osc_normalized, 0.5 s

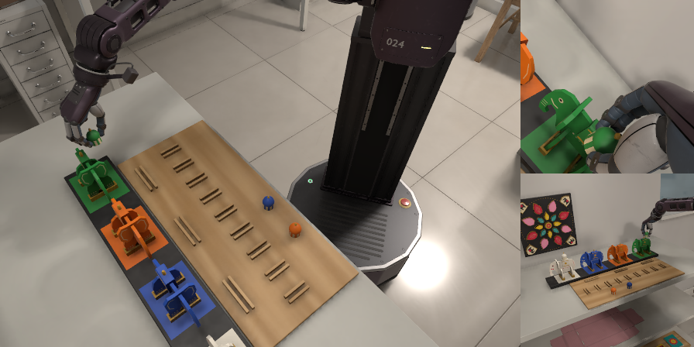R 467 -582 939, -2 1 -100, 92 -39 -2, 19, tips 13 26 104, 19 57 105, 6 56 105, -9 35 50, -18 34 45. Base. Camera 909 -85 1536, -59 -19 -79, -29 96 -1

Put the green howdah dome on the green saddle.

[0.151, -0.113, -0.041, 0.000, 0.000, 0.000, 0.90, -0.006, 0.000, -0.002, 0.000, 0.000, 0.000, 0.000, 0.000, 0.000, 0.000, 0.000, 0.000, 0.000, 0.000, 0.000, 0.000, 0.000, 0.000]
